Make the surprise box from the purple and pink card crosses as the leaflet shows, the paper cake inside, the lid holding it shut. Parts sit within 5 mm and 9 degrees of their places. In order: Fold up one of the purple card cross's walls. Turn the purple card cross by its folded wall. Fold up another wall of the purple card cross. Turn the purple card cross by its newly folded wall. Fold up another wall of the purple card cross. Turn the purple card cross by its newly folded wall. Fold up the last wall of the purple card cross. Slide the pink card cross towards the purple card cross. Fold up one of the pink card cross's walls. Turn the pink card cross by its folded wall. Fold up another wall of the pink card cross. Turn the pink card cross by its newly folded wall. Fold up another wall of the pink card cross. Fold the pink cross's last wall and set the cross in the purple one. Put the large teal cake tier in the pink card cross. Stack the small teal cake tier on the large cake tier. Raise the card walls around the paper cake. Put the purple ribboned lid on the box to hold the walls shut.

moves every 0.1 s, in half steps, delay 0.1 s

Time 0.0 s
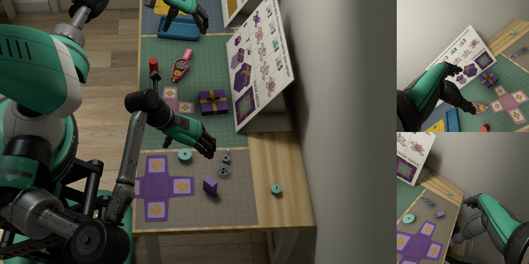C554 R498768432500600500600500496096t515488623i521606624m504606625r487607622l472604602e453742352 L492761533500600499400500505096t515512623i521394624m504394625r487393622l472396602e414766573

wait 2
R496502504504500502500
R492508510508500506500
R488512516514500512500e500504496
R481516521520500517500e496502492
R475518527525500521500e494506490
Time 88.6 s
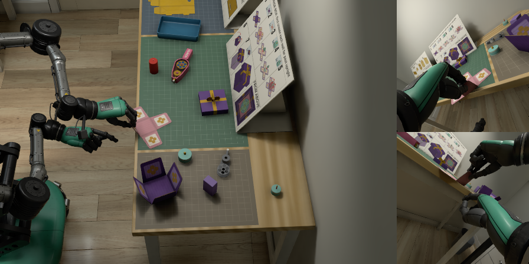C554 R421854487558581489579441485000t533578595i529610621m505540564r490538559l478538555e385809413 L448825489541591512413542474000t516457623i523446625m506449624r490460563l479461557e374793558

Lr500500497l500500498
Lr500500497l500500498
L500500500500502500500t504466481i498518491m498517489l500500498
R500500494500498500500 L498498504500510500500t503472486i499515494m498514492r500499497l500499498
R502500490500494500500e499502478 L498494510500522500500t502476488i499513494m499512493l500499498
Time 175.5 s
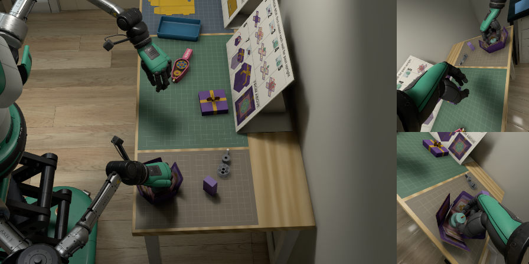C554 R475826437496600509592500540013t515527624i516567625m506545563r490542556l478542551e417765345 L470798508506600494431508572014t515468624i523438626m506439625r490460566l479461560e379742571

hold
R500502498
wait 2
Rt500507499i501494499
Rt500502500i500498500
Rt500499500i500501500
Rt500499500i500501500
Rt500498500i500502500
Rt500498500i500502500
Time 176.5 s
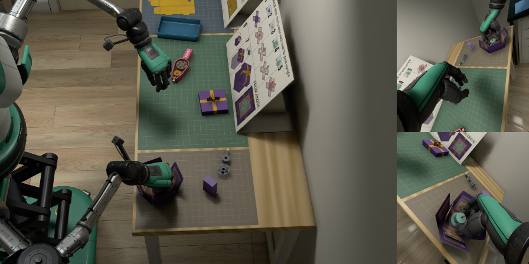C554 R475826437496600509592500540016t515526624i516569625m506545563r490542556l478542551e417765346 L470798508506600494431508572014t515468624i523438626m506439625r490460566l479461560e379742571

Rt500496500i500503500
Rt500496500m500499503r500499502l500499501
Rt500496500i500503500m500500506r500497503l501498505
Rm500500506r500499506l500499503
Rm500500506r500499504l501498503
Rt500499500m500499505l501498503
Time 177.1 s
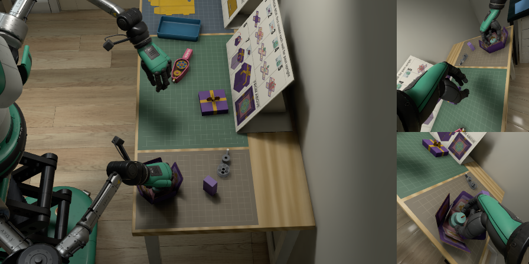C554 R475826437497600509592500540022t515521624i516573625m506544567r490540559l478540554e417765346 L470798508506600494431509572014t515468624i523438626m506439625r490460566l479461560e379742571

Rr500500502
Ri500501500m500500502r500500502l500500502
Rr500500502
R500498500r500500502l500500501
R500488500m500500501l500500501
R500474500r500500502l500500501
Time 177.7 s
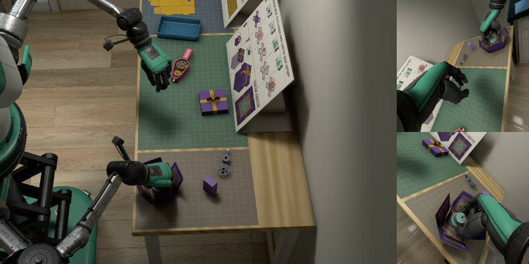C554 R475826437496600509592500540024t515520624i515574625m506544574r490540565l479539558e417765346 L470798508506600494431508572014t515468624i523438626m506439625r490460566l479461560e379742571

R498462496
R494452488
R485442464e469474469
R478440443e451474457
R481458451500498500500
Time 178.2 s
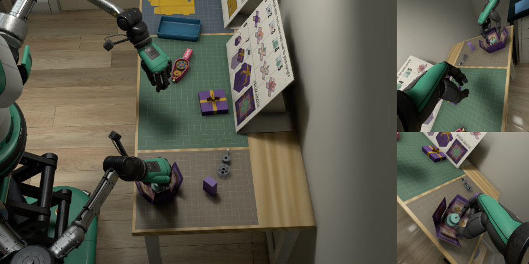C554 R474816433497600509592499539024t515520624i516575625m506543574r490540566l479539559e414761342 L470798508506600494431509572014t515468624i523438626m506439625r490460566l479461560e379742571

R489478474
hold
R500498500
hold
hold
